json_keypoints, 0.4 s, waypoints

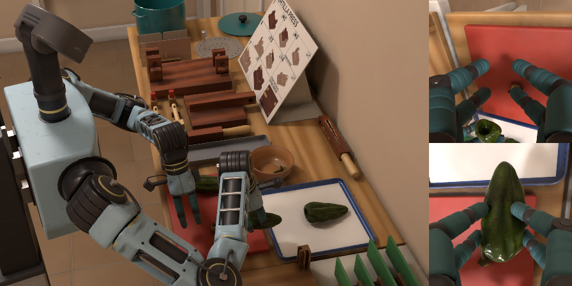R 463 -144 91, 28 12 -95, -22 -96 -19, 23, tips 19 -20 131, 19 19 130, -19 29 132, -19 -27 132. L 315 -75 87, 6 -32 -94, 25 92 -30, 23, tips 19 20 131, 19 -19 131, -19 -19 131, -19 19 131. Base. Camera -51 -1146 1201, 30 73 -61, 92 -40 -3
{"right": {"points": [429.3, -158.7, 204.8, 467.9, -123.6, 94.6, 458.4, -164.7, 86.6], "thumb": [18.7, -20.4, 130.6], "index": [18.6, 18.7, 130.4], "middle": [-18.6, 28.9, 132.3], "ring": [-18.6, -27.0, 131.6]}, "left": {"points": [307.9, -36.2, 200.5, 320.3, -55.0, 80.7, 309.5, -94.9, 93.6], "thumb": [18.6, 20.1, 131.4], "index": [18.6, -19.4, 131.4], "middle": [-18.6, -19.1, 131.1], "ring": [-18.6, 19.4, 131.1]}, "base": [0.0, 0.0, 0.000]}

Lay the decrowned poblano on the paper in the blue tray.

{"right": {"points": [523.6, -199.2, 195.5, 559.9, -163.6, 84.7, 549.9, -204.4, 76.5], "thumb": [18.6, -19.0, 131.1], "index": [18.6, 19.8, 130.6], "middle": [-18.6, 21.0, 130.9], "ring": [-18.6, -21.7, 130.5]}, "left": {"points": [371.6, -20.0, 204.8, 383.3, -39.6, 85.0, 379.3, -80.7, 99.3], "thumb": [18.6, 20.2, 131.3], "index": [18.6, -19.8, 131.3], "middle": [-18.6, -19.6, 131.0], "ring": [-18.6, 20.0, 131.1]}, "base": [-0.4, -0.2, 0.001]}
